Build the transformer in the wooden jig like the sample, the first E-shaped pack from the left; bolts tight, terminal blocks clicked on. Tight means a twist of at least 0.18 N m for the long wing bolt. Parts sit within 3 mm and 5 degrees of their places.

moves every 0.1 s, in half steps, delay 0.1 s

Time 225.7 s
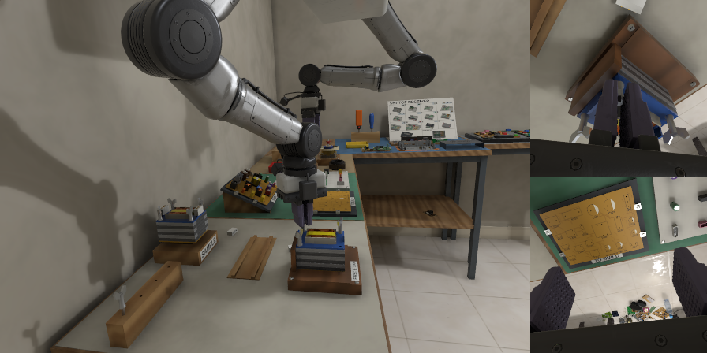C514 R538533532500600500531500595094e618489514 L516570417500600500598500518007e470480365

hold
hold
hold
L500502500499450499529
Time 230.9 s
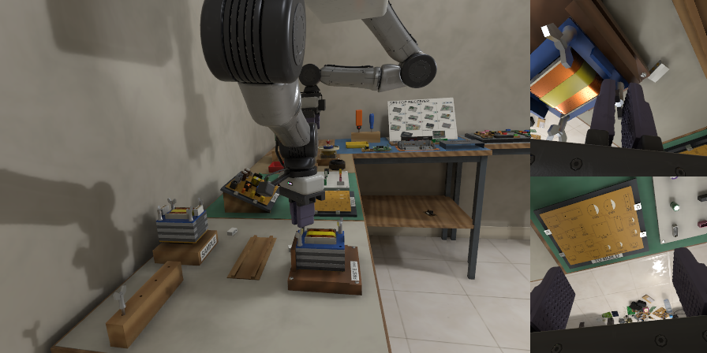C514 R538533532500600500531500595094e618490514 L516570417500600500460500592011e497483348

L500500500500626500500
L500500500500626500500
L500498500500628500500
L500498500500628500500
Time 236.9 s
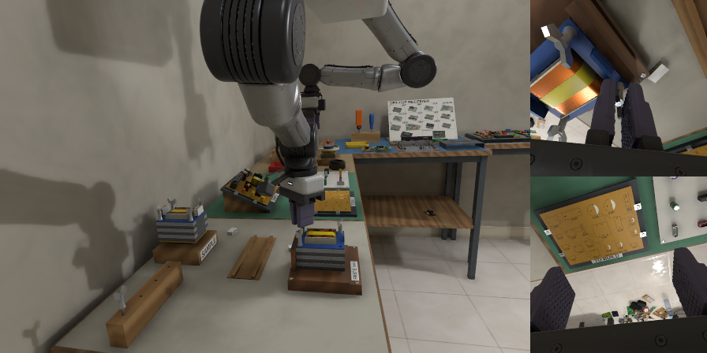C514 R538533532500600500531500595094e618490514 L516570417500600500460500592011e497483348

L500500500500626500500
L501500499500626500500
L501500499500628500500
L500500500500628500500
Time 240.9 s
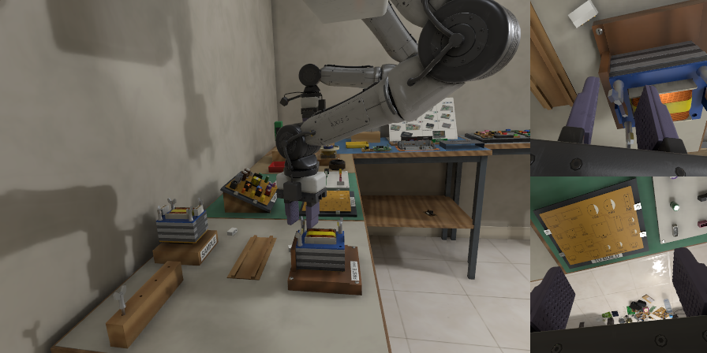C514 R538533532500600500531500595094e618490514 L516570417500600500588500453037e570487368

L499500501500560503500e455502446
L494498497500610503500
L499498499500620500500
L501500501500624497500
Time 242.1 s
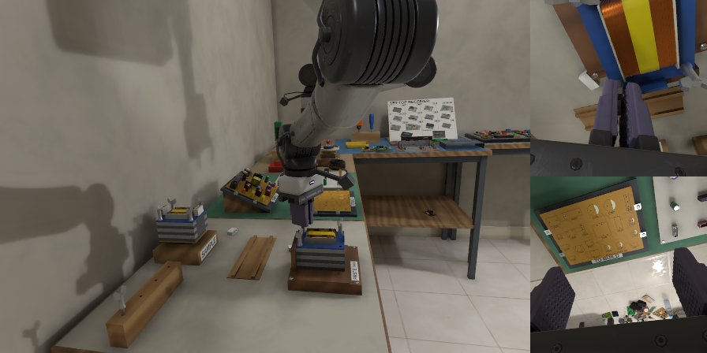C514 R538533532500600500531500595094e618489514 L515570417500600500435500424007e527486345

L500500497499620499500
L500500497497620500500
L500500497499620501500
L500500497500622500500
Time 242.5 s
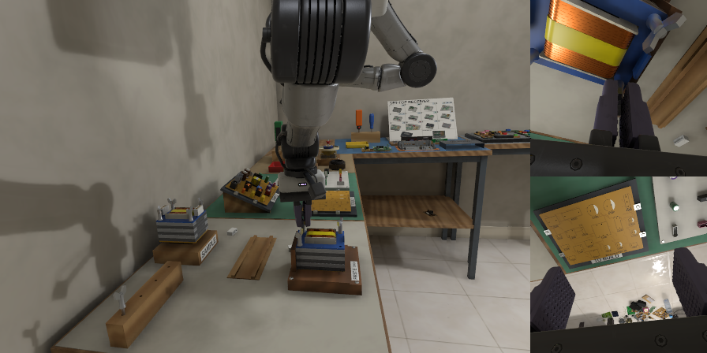C514 R538533533500600500531500595094e618489514 L516570417500600501400500510007e513485345

L500498497499622501500e432494514
L499498499499620501500
L499498499500620500500
L499498499499620501500
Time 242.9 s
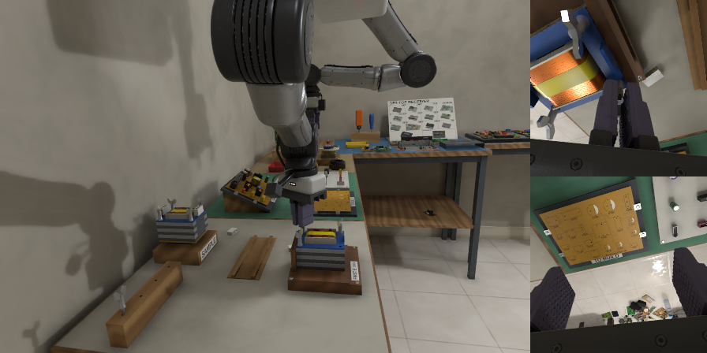C514 R538533533500600500531500595094e618489514 L516570417500600501442499582007e499483347

L499498499499620501500
L499498499500620500500
L499498499500614500500
L499498499500576500500
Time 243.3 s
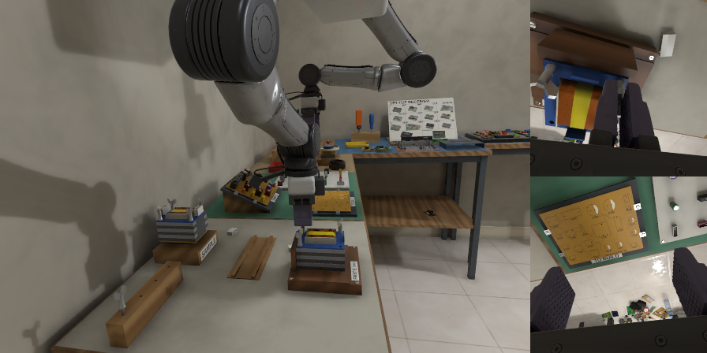C514 R538533533500600500531500595094e618489514 L516570417500600500523500597007e488482352

hold
hold
hold
L497498500497502500529
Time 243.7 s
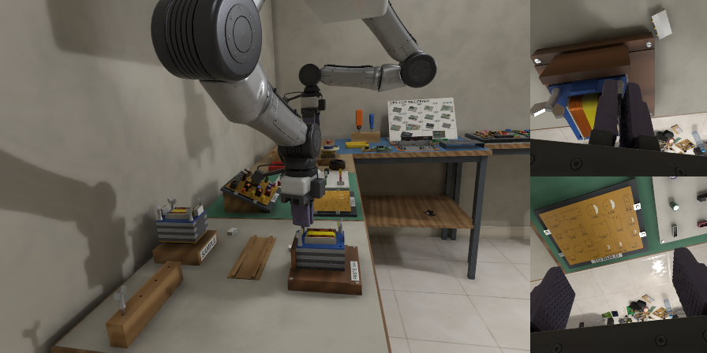C514 R538533533500600500531500595094e618489514 L516570417500600501553499585007e484481354

hold
L497498500500500500500
hold
hold
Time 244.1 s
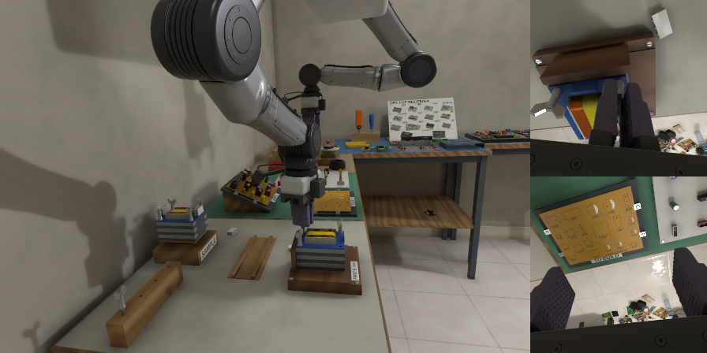C514 R538533533500600500531500595094e618489514 L516570417500600500554500584011e484481354

L501500504
hold
hold
hold
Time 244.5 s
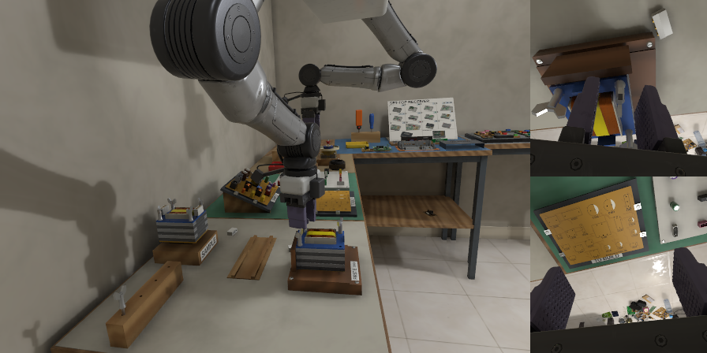C514 R538533532500600500531500595094e618489514 L516570417500600500554500584036e484481354

hold
L501500501500500500464
hold
L500500500
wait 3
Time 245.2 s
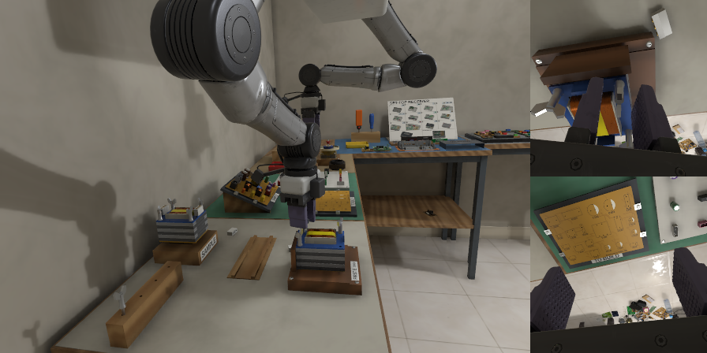C514 R538533532500600500531500595094e618489514 L516570417500600500554500584026e484481354

hold
hold
hold
hold
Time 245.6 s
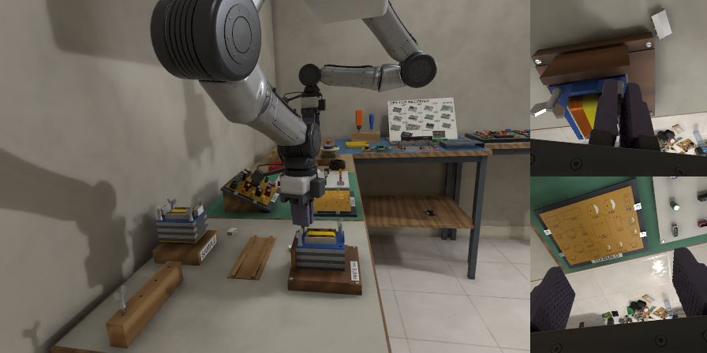C514 R538533532500600500531500595094e618489514 L516570417500600500554500584007e484481354

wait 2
L499500499500530500500
L500500500500558500500
L500500500500574500500
L500500500500570500500
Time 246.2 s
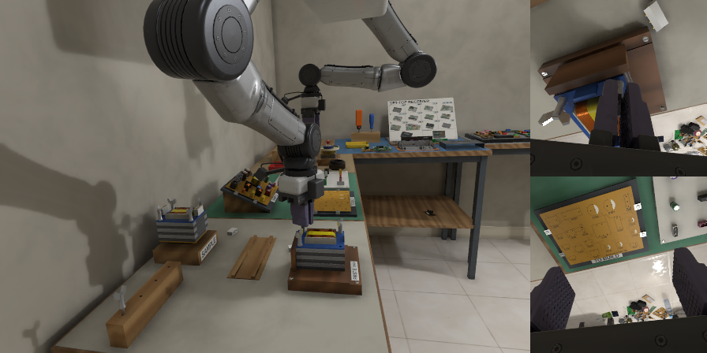C514 R538533532500600500531500595094e618489514 L516570417500600500573500569007e481481356

L499500499500546500500
L499500499500520500500
hold
hold
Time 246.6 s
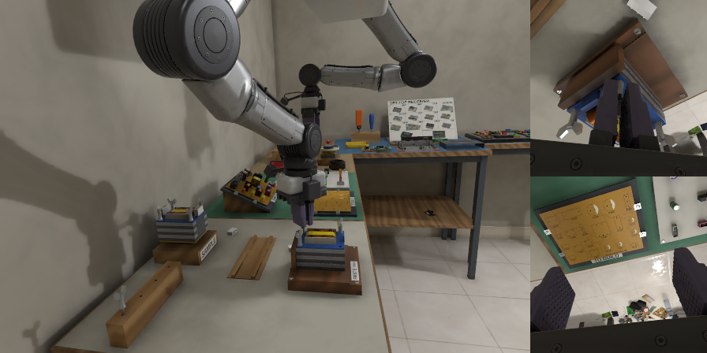C514 R538533532500600500531500595094e618489514 L516570417500600500588500547007e477480359

L500500500500502500529
hold
hold
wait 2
L500500500
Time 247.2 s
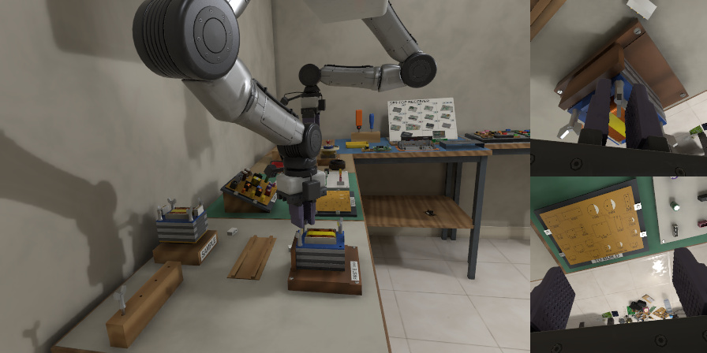C514 R538533532500600500531500595094e618489514 L516570417500600500589500546022e477480359

hold
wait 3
L500500500500500500464
hold
hold
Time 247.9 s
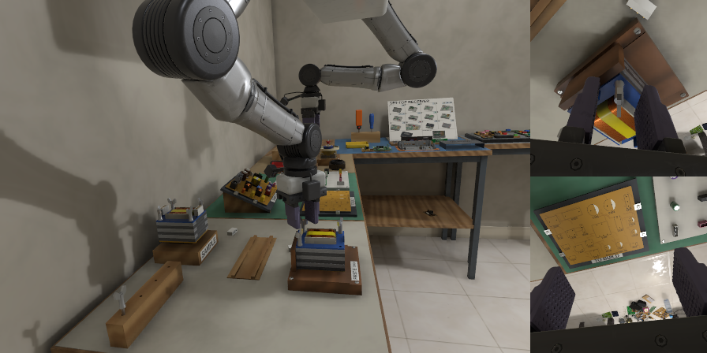C514 R538533532500600500531500595094e618489514 L516570417500600500589500546036e477480359

hold
hold
hold
hold
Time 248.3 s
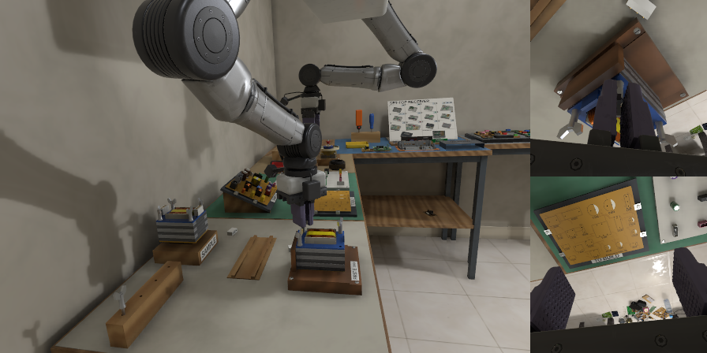C514 R538533532500600500531500595094e618489514 L516570417500600500589500546008e477480359

hold
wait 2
L500500500500534500500
L500500500500568500500
L500500500500588500500
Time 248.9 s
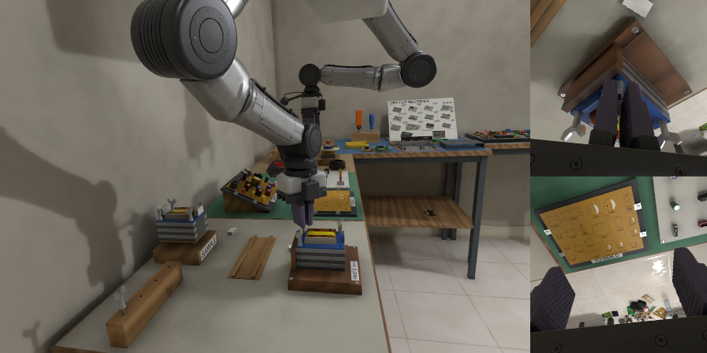C514 R538533532500600500531500595094e618489514 L516570417500600500592500540007e476480360

L500500500500584500500e472496526
L500500500500554500500
L500500500500522500500
hold
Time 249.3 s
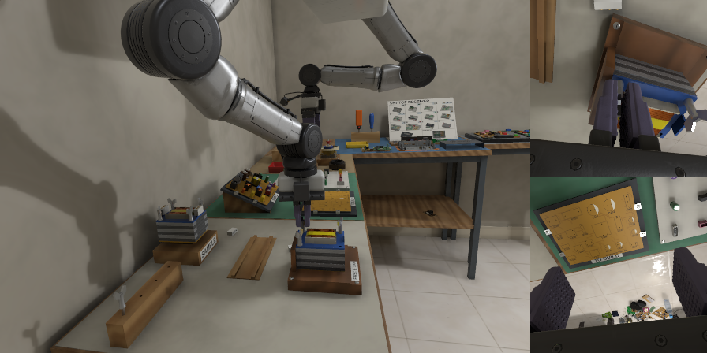C514 R538533532500600500531500595094e618490514 L516570417500600500599500489007e470480365

L500500500500504500500
hold
L500500500500502500529
hold
hold
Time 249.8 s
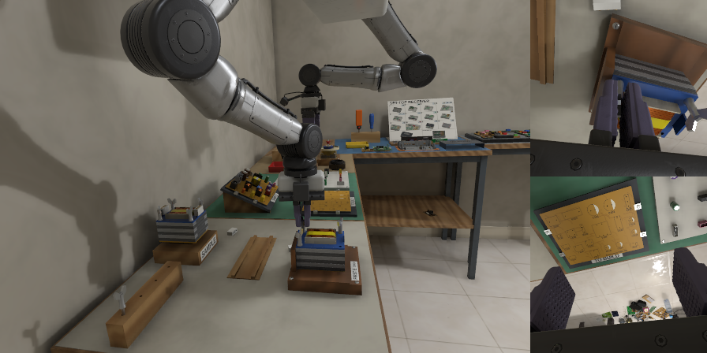C514 R538533532500600500531500595094e618490514 L516570417500600500599500488007e470479365

hold
hold
hold
hold
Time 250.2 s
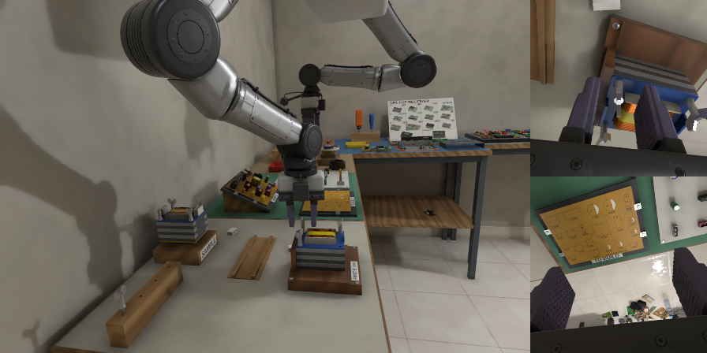C514 R538533532500600500531500595094e618490514 L516570417500600500599500488036e470479365

hold
L497480497500498500500
L490462493500490500500
L470464479500468500500
L449482468500446500500
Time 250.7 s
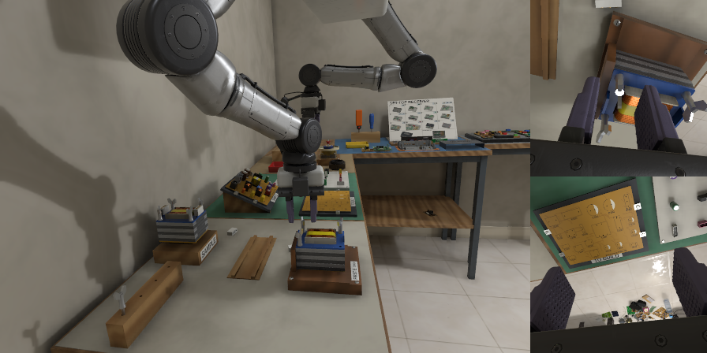C514 R538533532500600500531500595094e618490514 L515566416500600500600500490036e469477363

L433494461500430500500
L428498455500422500500
L425500452499418501500
L425502452499418501500
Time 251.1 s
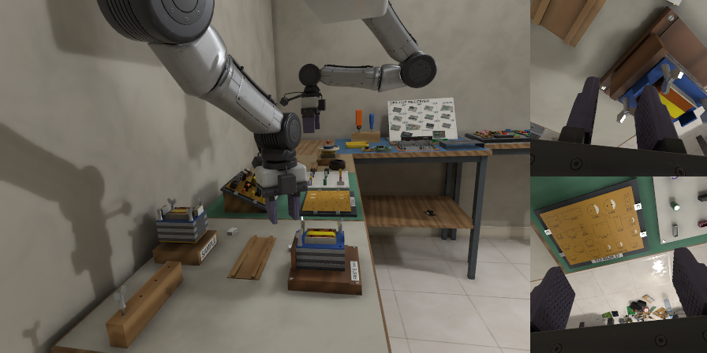C514 R538533532500600500531500595094e618490514 L505564410500600500596500528036e471469351

L425502455500420500500
L424502453500420500500
L425500452500418500500
L425500452501418501500
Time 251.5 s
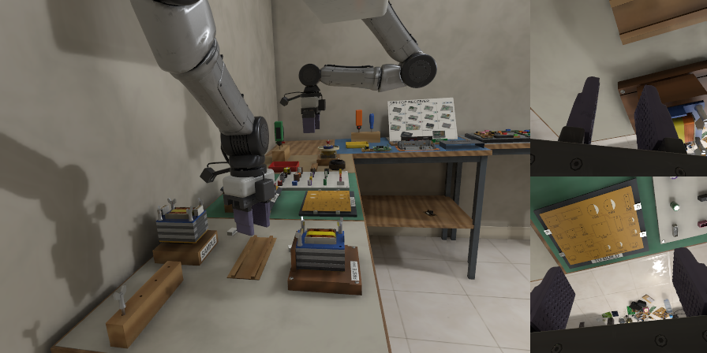C514 R538533532500600500531500595094e618490514 L489564400500600500565500576036e474461342

L425500452501418501500
L425502452500420500500
L425502455500420500500
L425502455499420501500
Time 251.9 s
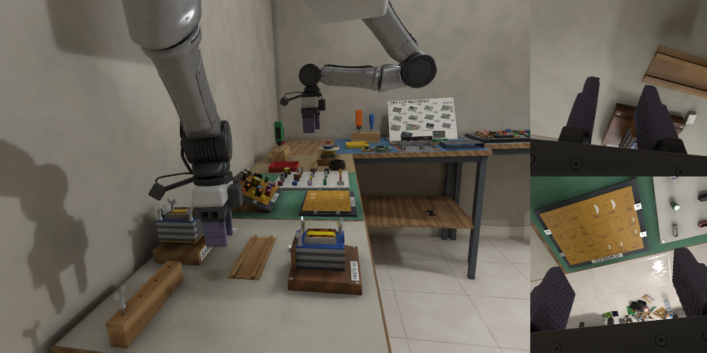C514 R538533532500600500531500595094e618490514 L474564390500600500511500599036e476455336

L425500452499418501500
L425500452500418500500
L424500453500420500500
L424500453500420500500
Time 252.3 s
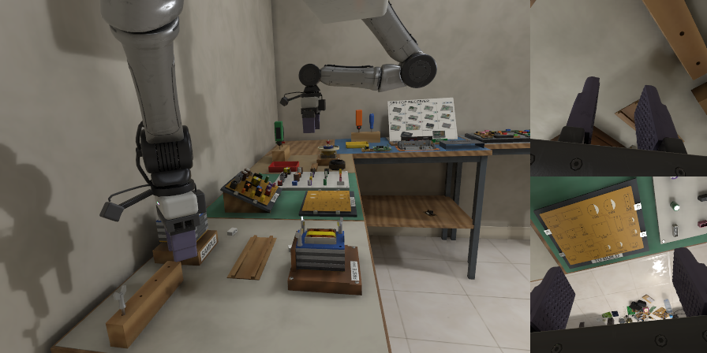C514 R538533532500600500531500595094e618490514 L457564379500600500448500585036e477452335

L427500453500420500500
L430502454500422500500
L441502462500434500500
L454500474500452500500
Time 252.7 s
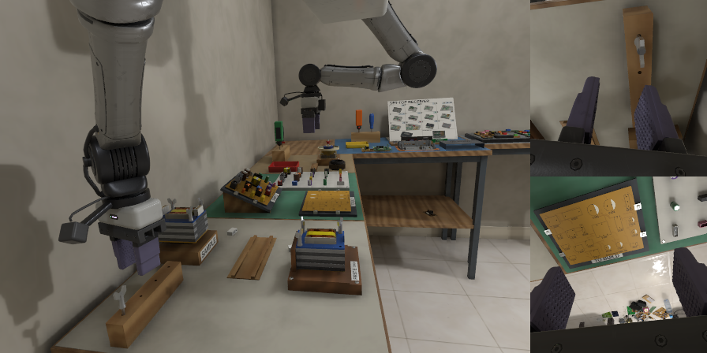C514 R538533532500600500531500595094e618490514 L443564370500600500413500550036e476452335

L476500486499474501500
L492500494
hold
L500500500500500500500
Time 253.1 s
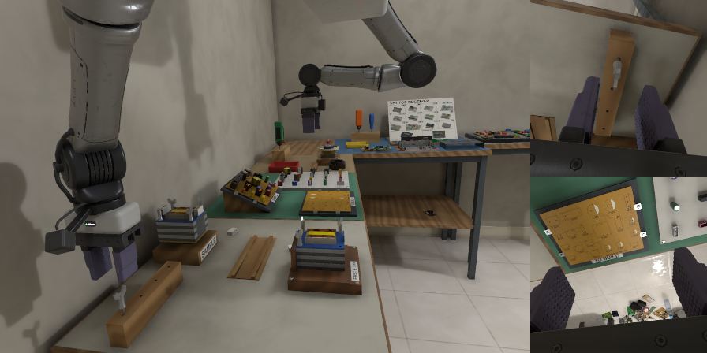C514 R538533532500600500531500595094e618490514 L436565366500600500402500522036e475453336

hold
hold
L500520500500500500482
L500540500
L501550501
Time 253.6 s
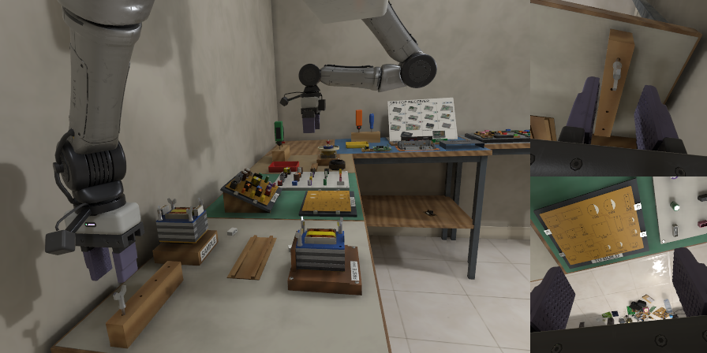C514 R538533532500600500531500595094e618490514 L435566365500600500402500521036e475454337

L501544501
L500528500
hold
hold
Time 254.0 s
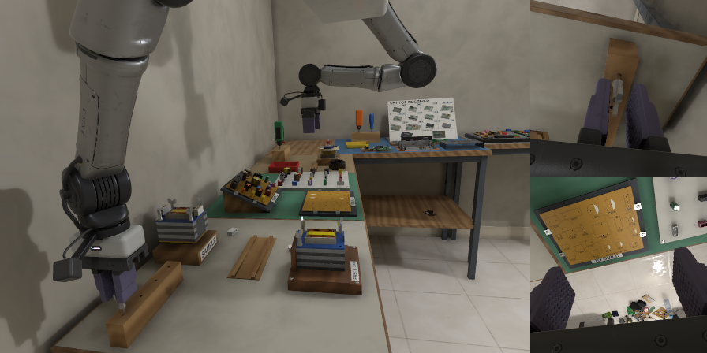C514 R538533532500600500531500595094e618490514 L436574366500600500402500521018e475460341

L500500497500500500482
hold
L500500500
hold
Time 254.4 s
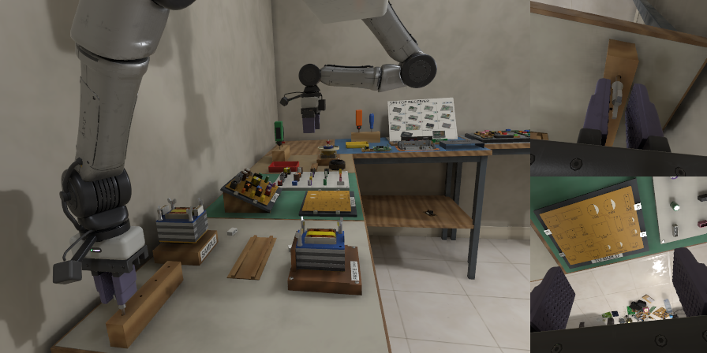C514 R538533532500600500531500595094e618490514 L436575365500600500402500521018e475461341

hold
hold
hold
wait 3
L500478500
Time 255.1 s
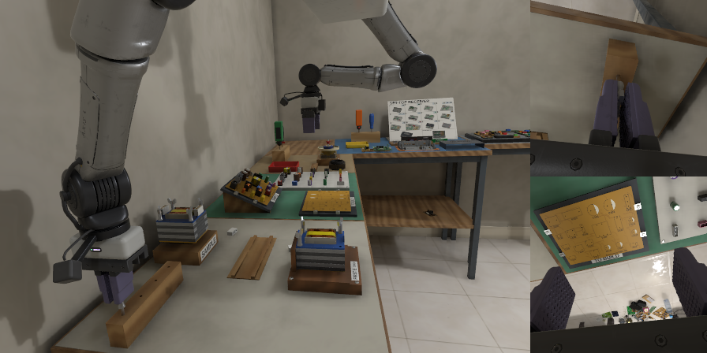C514 R538533532500600500531500595094e618490514 L435575366500600500402500521007e475461341

L500454500
L500440500e500452470
L507444502500494500500
L528458510500472500500
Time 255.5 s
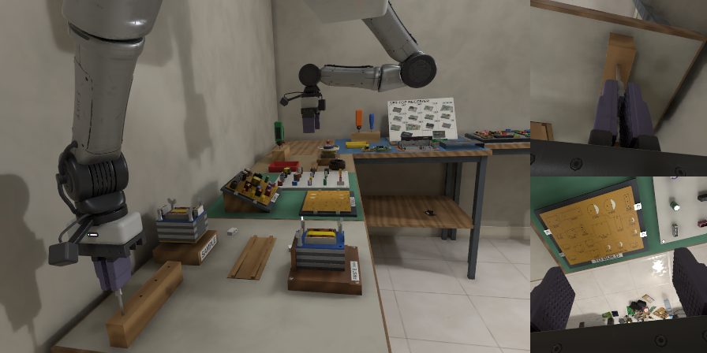C514 R538533532500600500531500595094e618490514 L435567366500600500402500521007e475455337

L553474516500448497500
L576486523500432497500
L583490527500422500500
L587490526500418500500
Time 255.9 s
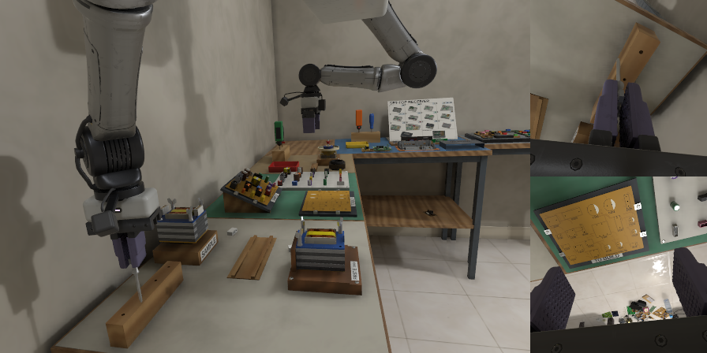C514 R538533532500600500531500595094e618490514 L445561369500600500400500491007e479449332

L587492526500416500500
L585490527500416500500
L587490529501416499500
L585490527501416499500
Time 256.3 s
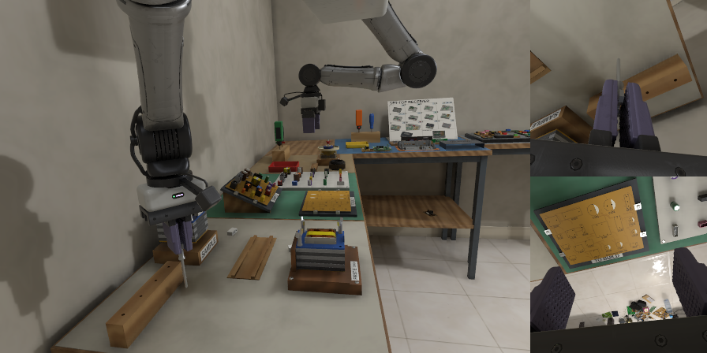C514 R538533532500600500531500595094e618490514 L462558374500600500422500437007e485449328

L585492527501416499500
L585490527499416499500
L585490527500416497500
L585490527501416499500
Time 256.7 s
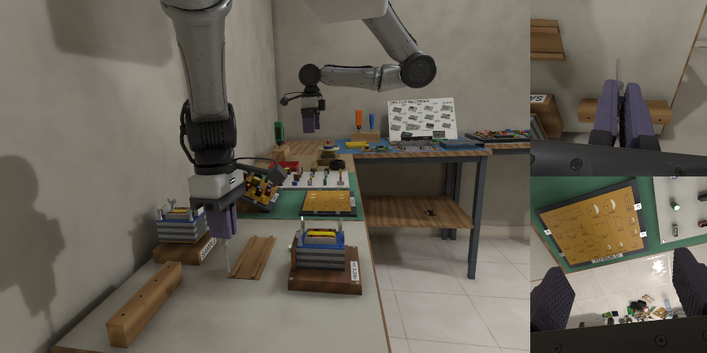C514 R538533532500600500531500595094e618490514 L478557379501600501463501407007e491450326

L587492526500416500500
L587490529500416500500e534520498
L587490529500416500500
L585490527501418499500
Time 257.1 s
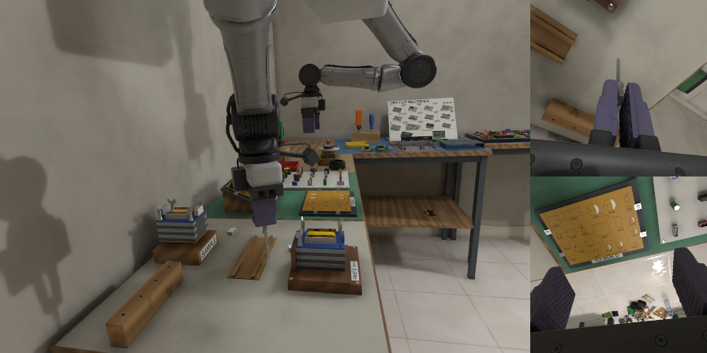C514 R538533532500600500531500595094e618490514 L496555385501600501522501402007e498453325

L587492526501418499500
L585490527500416500500
L584490529500418500500
L580494527501424501500e588526503
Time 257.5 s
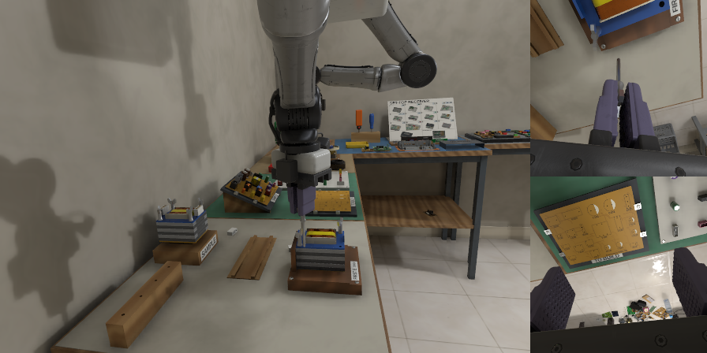C514 R538533532500600500531500595094e618490514 L513553391501600502572501431007e509458325

L570500522501432501500e609522505
L555514515500448500500e606520511
L536526510500464500500e586518516
L515522505500482500500e548512513
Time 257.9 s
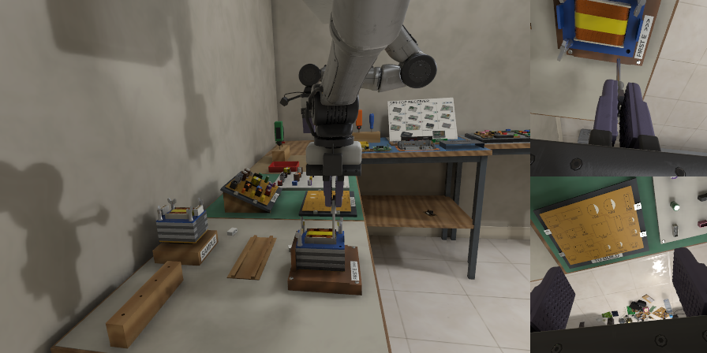C514 R538533532500600500531500595094e618490514 L529552396499600502597501476007e529463326

hold
hold
hold
L500504500496500498500
